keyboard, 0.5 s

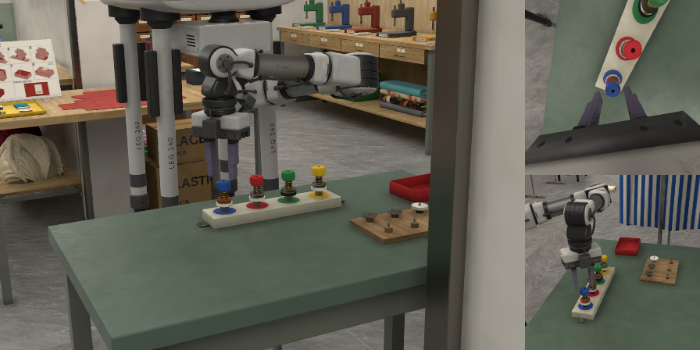R -92 390 1440, 0 100 -1, 88 0 -47, 39. Base. Camera 500, -1 27 96, 100 3 0

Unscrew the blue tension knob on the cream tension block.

> d3 f4 s1 e3
